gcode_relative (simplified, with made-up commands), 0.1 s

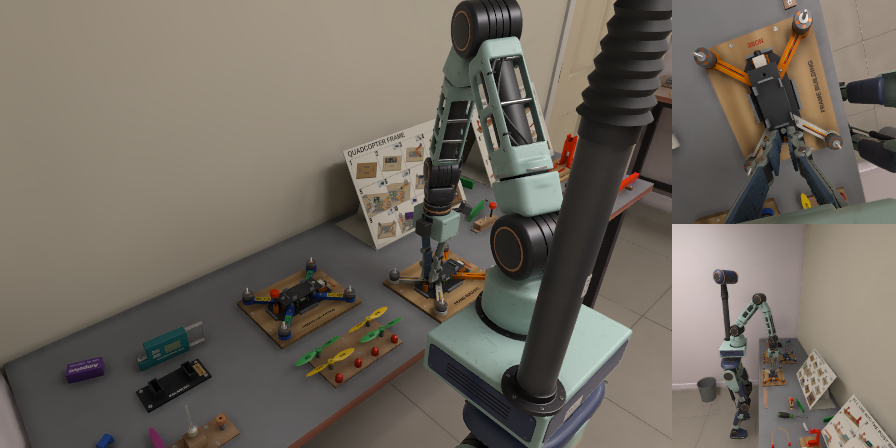R 347 -151 66, 0 0 -100, -100 5 0, 13. Base. Camera -277 664 833, 66 -54 -53, -64 -77 -1

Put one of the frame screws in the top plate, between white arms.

G91 G1 X-0.9 Y-0.1 Z-0.4 A0.0 B0.0 C7.9 S12.9
